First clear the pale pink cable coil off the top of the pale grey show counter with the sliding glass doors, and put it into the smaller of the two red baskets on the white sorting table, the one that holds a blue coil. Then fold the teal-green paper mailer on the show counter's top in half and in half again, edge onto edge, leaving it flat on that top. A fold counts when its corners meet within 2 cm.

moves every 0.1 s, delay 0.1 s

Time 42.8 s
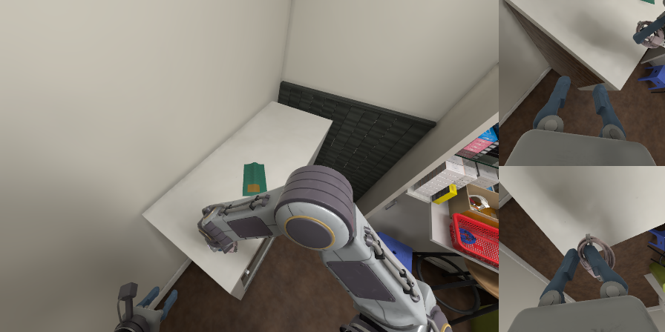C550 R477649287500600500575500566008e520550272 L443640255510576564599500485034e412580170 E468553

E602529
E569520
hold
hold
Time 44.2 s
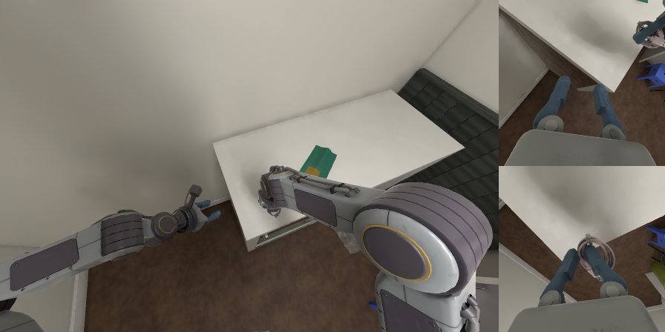C560 R517644292500600500600500508008e540545256 L471635287546576545570500429034e393575237 E494560

B472454456
B469449452
B467446449
B467446448
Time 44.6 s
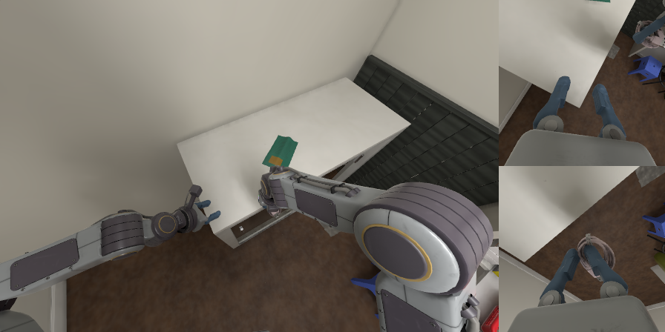C561 R522648291500600500600500508008e542548256 L475638287546576545570500428034e395579236 E494560

B468448450
B471452454
B475458459
B480466467
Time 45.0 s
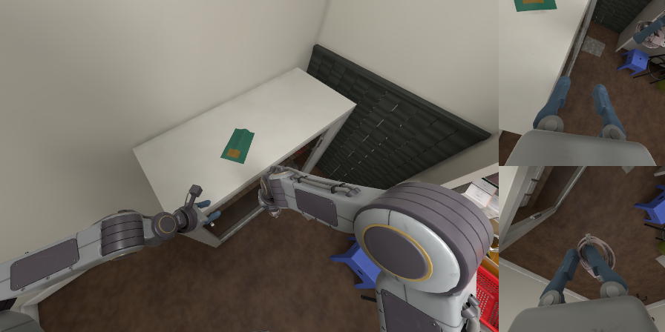C560 R520648294500600500600500509008e542549259 L474639289546576545571500429034e395579238 E494560

B486476476
B492486487
B497494494
B499491493
